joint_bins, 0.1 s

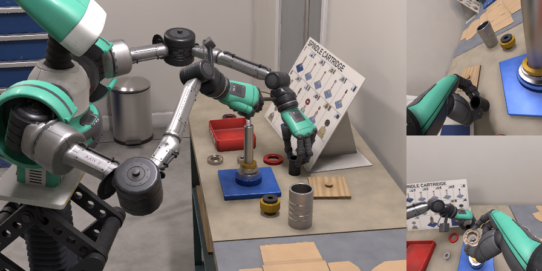R joints 79 28 -58 113 -128 74 -90, 504 82 226, 1 64 -77, 100 -1 0, 24, tips 17 21 124, 16 74 125, 7 45 62, -10 43 56, -22 42 51. L joints 100 42 -102 73 112 -46 -29, 636 167 47, 1 0 -100, -63 78 0, 26, tips 15 -24 124, 24 -66 126, 6 -64 125, -10 -42 56, -22 -42 51. Torso joints 233. Camera 600 -1528 875, -12 91 -41, 99 12 -2

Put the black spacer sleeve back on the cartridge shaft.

125 128 126 127 125 125 128 23 128 128 128 128 128 128 128 128 128 128 128 128 128 128 128 128 128 128 128 128 128 128 30 128 128 128 128 128 128 128 127 128 128 127 127 128 128 128 128
